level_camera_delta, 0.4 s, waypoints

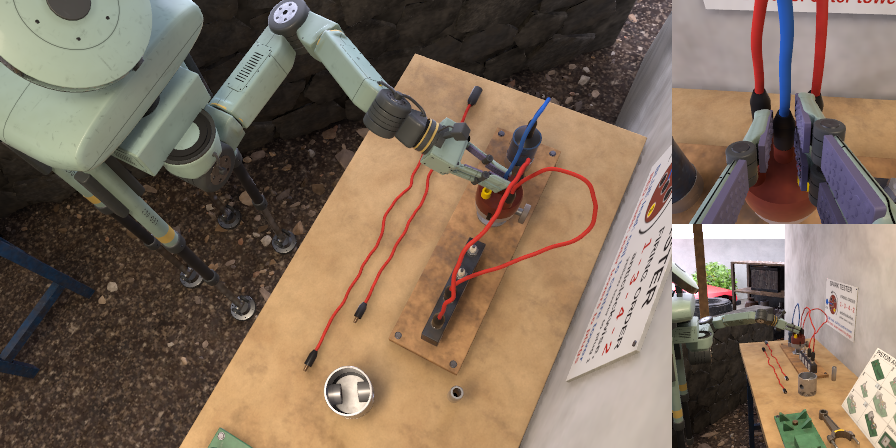R 201 967 483, 84 40 -37, -41 1 -91, 16. Camera 1145, -10 92 38, 99 11 0

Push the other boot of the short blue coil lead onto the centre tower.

R500500500500500500515
